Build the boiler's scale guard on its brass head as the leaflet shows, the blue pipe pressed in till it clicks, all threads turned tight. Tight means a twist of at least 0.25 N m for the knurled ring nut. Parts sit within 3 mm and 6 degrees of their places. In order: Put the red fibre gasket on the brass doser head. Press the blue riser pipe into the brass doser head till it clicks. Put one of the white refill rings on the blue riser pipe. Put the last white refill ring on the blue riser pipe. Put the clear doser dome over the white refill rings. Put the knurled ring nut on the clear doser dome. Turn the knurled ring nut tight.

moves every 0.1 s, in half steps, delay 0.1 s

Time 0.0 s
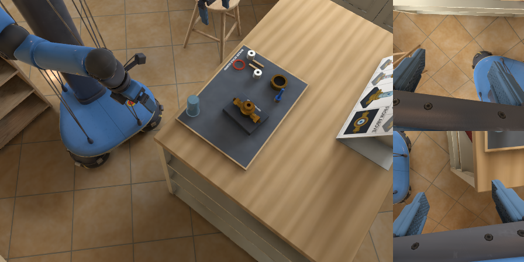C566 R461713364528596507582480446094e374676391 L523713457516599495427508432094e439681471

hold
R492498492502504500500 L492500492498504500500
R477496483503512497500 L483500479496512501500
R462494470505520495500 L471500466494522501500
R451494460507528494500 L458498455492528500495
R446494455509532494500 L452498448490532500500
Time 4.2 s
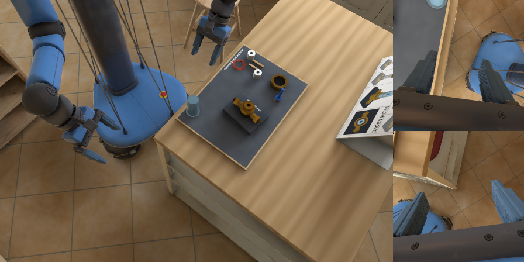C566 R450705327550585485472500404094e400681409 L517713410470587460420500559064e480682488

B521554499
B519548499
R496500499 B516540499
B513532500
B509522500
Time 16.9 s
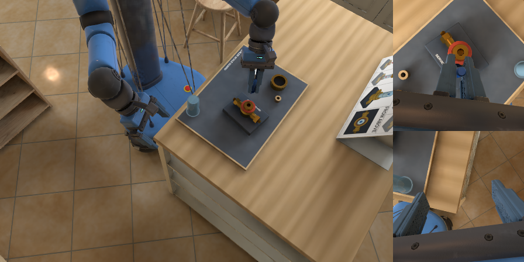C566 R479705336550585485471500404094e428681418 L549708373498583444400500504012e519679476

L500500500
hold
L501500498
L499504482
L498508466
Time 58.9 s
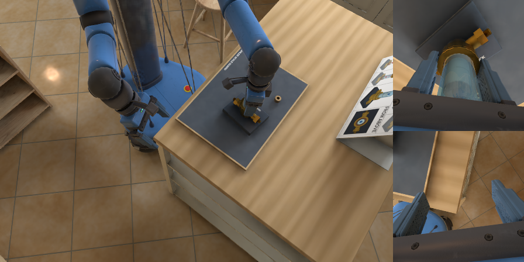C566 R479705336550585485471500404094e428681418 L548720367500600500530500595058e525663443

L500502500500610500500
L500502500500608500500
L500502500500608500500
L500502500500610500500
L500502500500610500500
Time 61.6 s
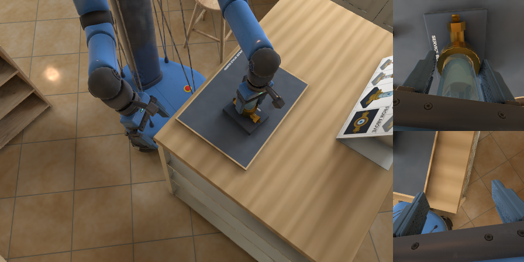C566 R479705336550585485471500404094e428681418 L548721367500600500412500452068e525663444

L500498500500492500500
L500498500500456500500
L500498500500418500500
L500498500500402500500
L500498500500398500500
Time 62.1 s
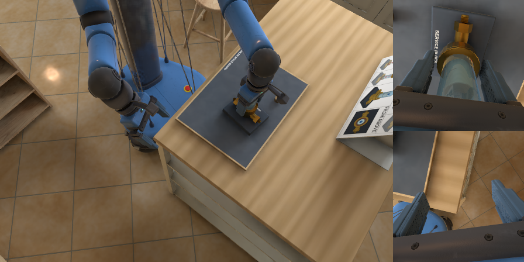C566 R479705336550585485471500404094e428681418 L548721367500600500439500421068e525663443

L500500500500398500500
L500500502500400500500
L500500502500400500500
L500498500500398500500
L498498500500398500500
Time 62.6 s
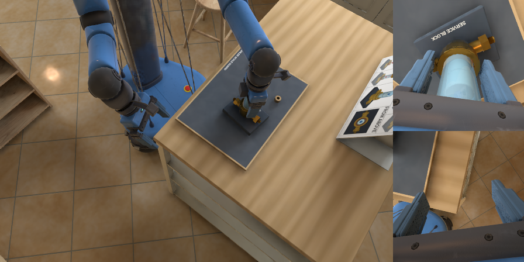C566 R479705336550585485471500404094e428681418 L548721367500600500530500405068e525663444

L498498500500400500500
L500500500500400500500
L500500500500398502500
L500498500500398502500
L500498500502398500500
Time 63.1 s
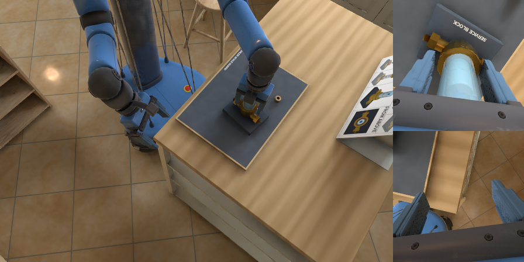C566 R479705336550585485471500404094e428681418 L548720367500600500596500471068e525663444

L500498500502398500500
L500500500500400500500
L500500502500398500500
L500500502500398500500
L500498500500400500500
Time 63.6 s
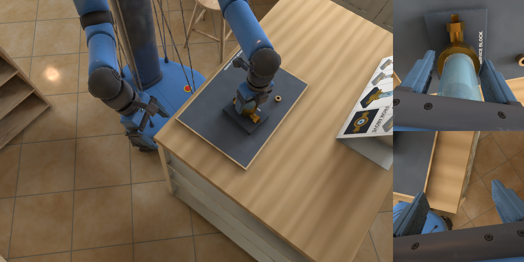C566 R479705336550585485471500404094e428681418 L548720367500600500572500569068e525663443

L500498500500400500500
L500498500500398500500
L498500500500398500500
L498500500500400500500
L500498500500406500500
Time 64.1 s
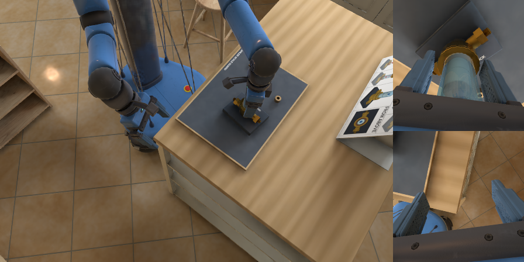C566 R479705336550585485471500404094e428681418 L548720367500600500494500600068e525663444

L500498500500440500500
hold
hold
hold
L500500502500500500486
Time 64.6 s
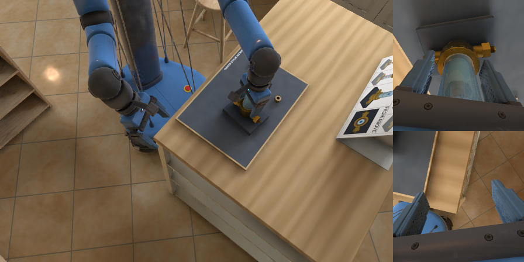C566 R479705336550585485471500404094e428681418 L548720367500600500459500591068e525663443

hold
hold
hold
hold
hold
hold
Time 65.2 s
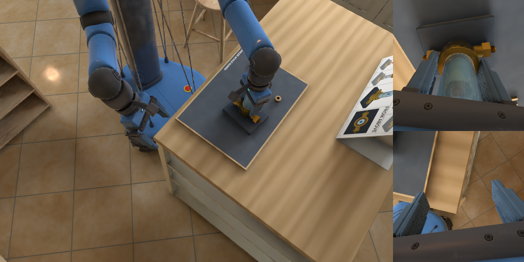C566 R479705336550585485471500404094e428681418 L548720367500600500459500591058e525663444

L500498500500500500495
L500500500500524500500
L500500500500564500500
L500500500500592500500
L500500500500600500500
L500500500500600500500
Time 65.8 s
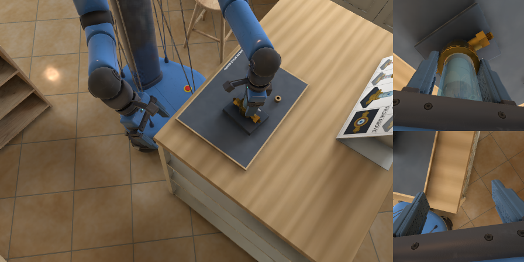C566 R479705336550585485471500404094e428681418 L548720367500600500518500598058e525663443

L500500500500602500500
L500500500500602500500
L500500500500602500500
L500500500500600500500
L500500500500600500500
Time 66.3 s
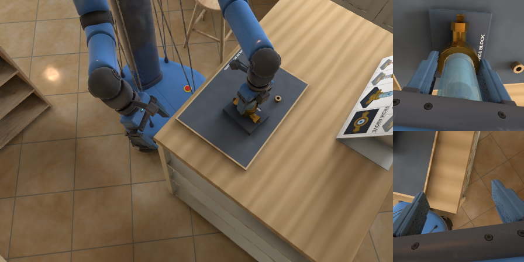C566 R479705336550585485471500404094e428681418 L548720367500600500591500541058e525663443

L500500500500602500500
L500500500498602500500
L500500502498602500500
L500500502500600500500
L500500502500602500500
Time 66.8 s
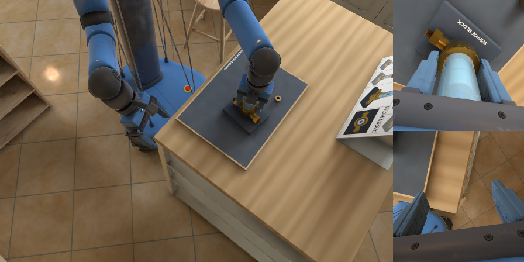C566 R479705336550585485471500404094e428681418 L548720367500600500586500449058e525663444

L500500500500602500500
L500500500500602500500
L500500500500600500500
L500500500500600500500
L500500500500602500500
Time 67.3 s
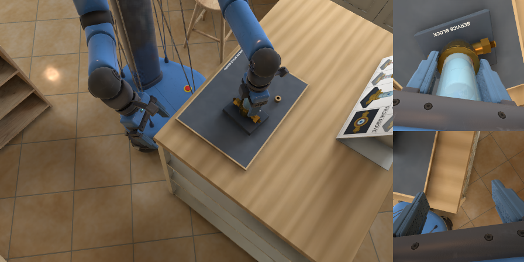C566 R479705336550585485471500404094e428681418 L548720367500600500507500400058e525663443

L500500500500602500500
L500500500500602500500
L500500500500600500500
L500500500500602500500
L500500500500580500500
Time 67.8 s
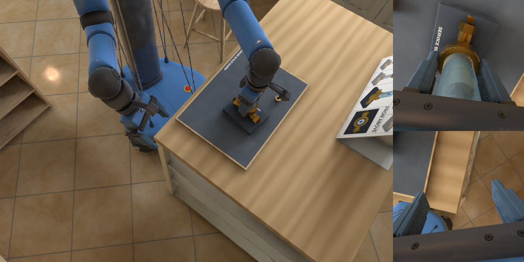C566 R479705336550585485471500404094e428681418 L548721367500600500418500443058e525663443

L500500500500536500500
hold
hold
L500500500500500500510
hold
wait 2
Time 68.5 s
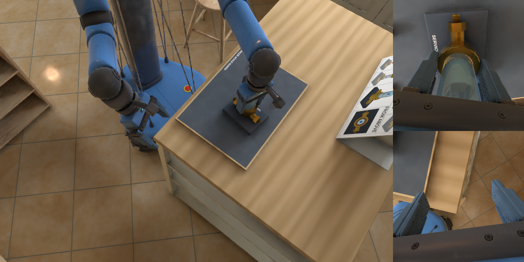C566 R479705336550585485471500404094e428681418 L548721367500600500413500451068e525663443

L500500500500494500500
L500500500500458500500
L500500502500420500500
L500498502500402500500
L500498500500398500500
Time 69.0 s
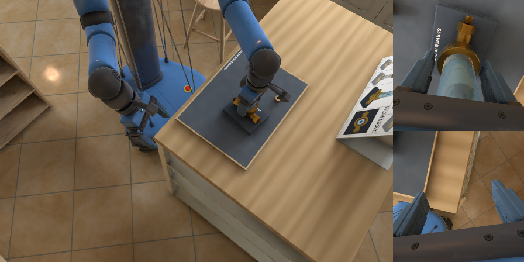C566 R479705336550585485471500404094e428681418 L548721367500600500456500410068e525663443

L500498500500398500500
L500500500500400500500
L498500500500400500500
L498498500500400500500
L500498500500400500500
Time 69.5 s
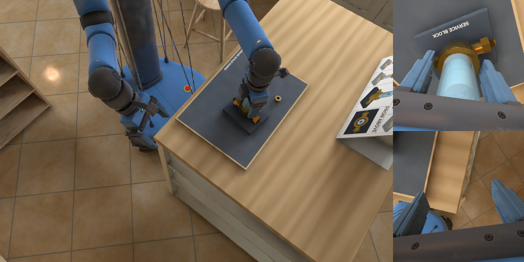C566 R479705336550585485471500404094e428681418 L548720367500600500548500412068e525663444

L500498500502398500500
L500500500502398500500
L500500500500398500500
L500498502500400500500
L500498502500400500500
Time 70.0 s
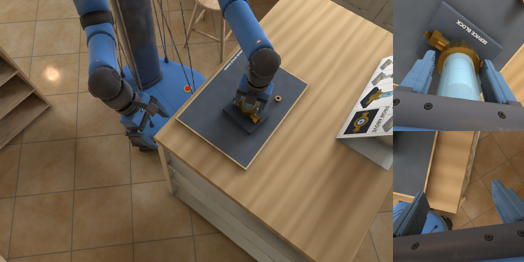C566 R479705336550585485471500404094e428681418 L548720367500600500598500480068e525663444

L500498500500398500500
L500500500500398500500
L500500500500400500500
L500500500500400500500
L500498500500398500500
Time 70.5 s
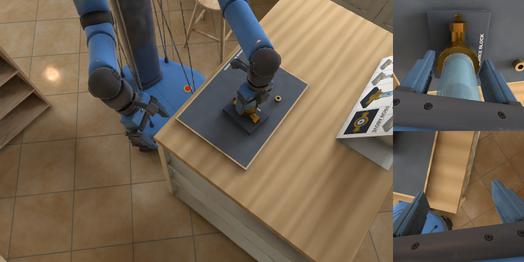C566 R479705336550585485471500404094e428681418 L548720367500600500573500569068e525663444

L500498500500398500500
L500498500500400500500
L498498500500400500500
L498498500500400500500
L500500500500406500500
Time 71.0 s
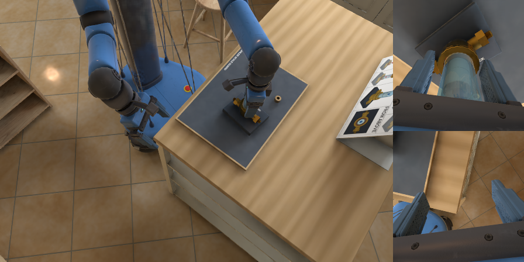C566 R479705336550585485471500404094e428681418 L548720367500600500485500599068e525663444

L500500502500442500500
L500500502500478500500
hold
L500498500
L500498500500502500486
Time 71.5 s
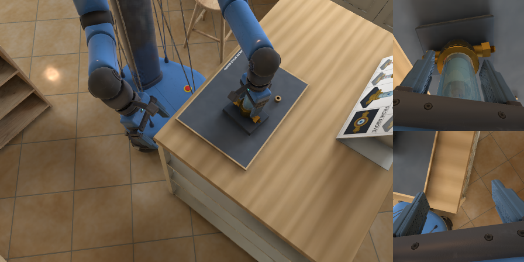C566 R479705336550585485471500404094e428681418 L548720367500600500459500591068e525663444

hold
L500500500
hold
hold
hold
L500500500500508500494
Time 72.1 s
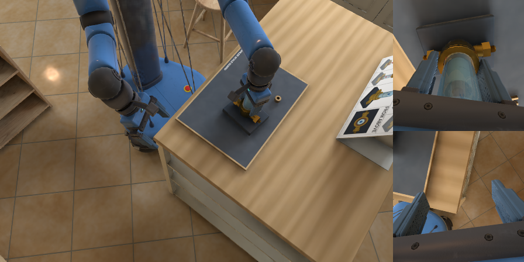C566 R479705336550585485471500404094e428681418 L548720367500600500460500592058e525663444

L500500500500542500500
L500502500500580500500
L500502500500598500500
L500502500500602500500
L500502500500602500500
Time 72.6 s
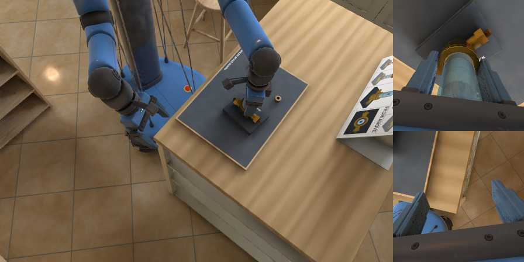C566 R479705336550585485471500404094e428681418 L548720367500600500528500596058e525663443

L500502500500602500500
L500502500500600500500
L500502500500600500500
L500502500500602500500
L500502500500602500500
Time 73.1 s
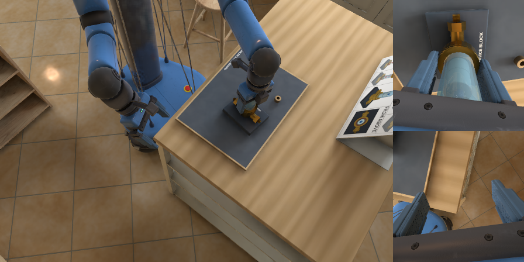C566 R479705336550585485471500404094e428681418 L548720367500600500598500522058e525663443

L500502500500602500500
L500502500500600500500
L500502500500600500500
L500502500500602500500
L500502500500602500500
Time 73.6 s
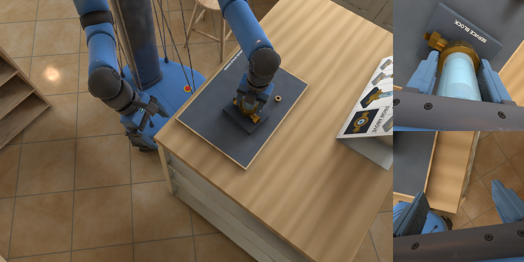C566 R479705336550585485471500404094e428681418 L548720367500600500574500433058e525663443

L500502500500600500500
L500502500500600500500
L500502500500602500500
L500502500500602500500
L500502500500602500500
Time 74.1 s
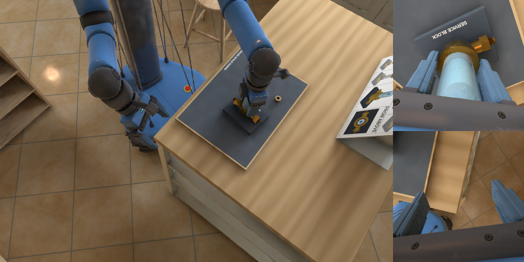C566 R479705336550585485471500404094e428681418 L548720367500600500497500400058e525663443

L500502500500602500500
L500502500500600500500
L500502500500600502500
L500502500500596502500
L500502500500558500500
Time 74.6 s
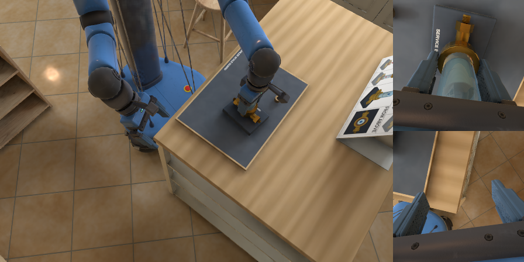C566 R479705336550585485471500404094e428681418 L548721367500600500417500444058e525663443

L500502500500520500500
hold
hold
L500502500500500500510
hold
hold
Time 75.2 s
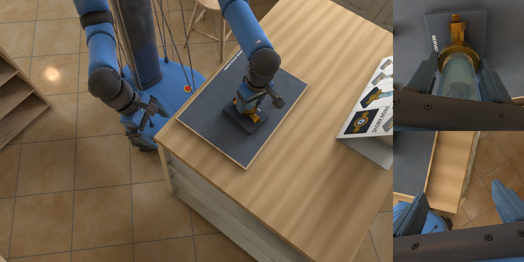C566 R479705336550585485471500404094e428681418 L548721367500600500412500452064e525663443

hold
L500498500500492500500
L500498500500456500500
L500498500500418500500
L500498502500402500500
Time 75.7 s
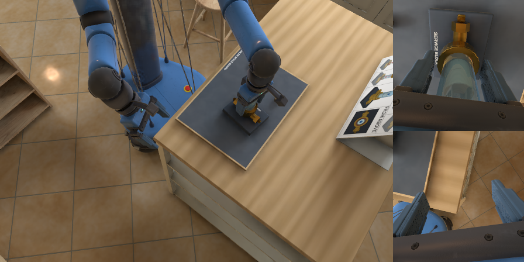C566 R479705336550585485471500404094e428681418 L548721367500600500432500426068e525663443

L500498500500400500500
L500500500500400500500
L500500500500398500500
L498500500500398500500
L498498500500400500500
